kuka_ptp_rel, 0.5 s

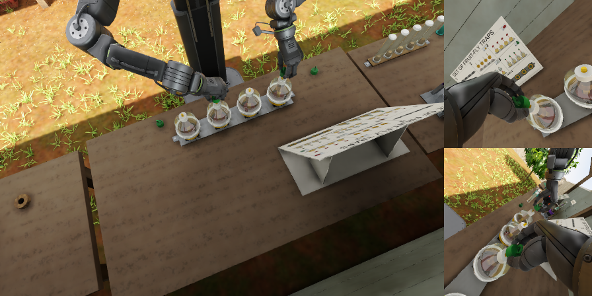R joints 64 41 -73 89 100 -66 -57, 505 -108 174, 0 0 -100, -9 100 0, 21, tips 13 20 104, 20 53 106, 5 53 106, -9 36 47, -18 35 43. L joints 82 45 -103 117 37 -73 90, 505 141 174, 0 0 -100, -100 -9 0, 21, tips 13 -21 104, 20 -54 105, 5 -54 106, -8 -36 47, -18 -35 43. Torso joints 812. Base. Camera 957 -201 841, -38 6 -92, 35 93 -8

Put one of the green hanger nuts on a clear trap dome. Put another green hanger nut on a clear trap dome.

R: PTP_REL {A1 -0.74, A2 -0.32, A3 0.44, A4 -1.36, A5 1.26, A6 -0.12, A7 -1.44}
R: GRIP(6.0)
L: PTP_REL {A1 -0.73, A2 -0.94, A3 -0.36, A4 -0.71, A5 -1.22, A6 -0.35, A7 0.51}
L: GRIP(6.5)
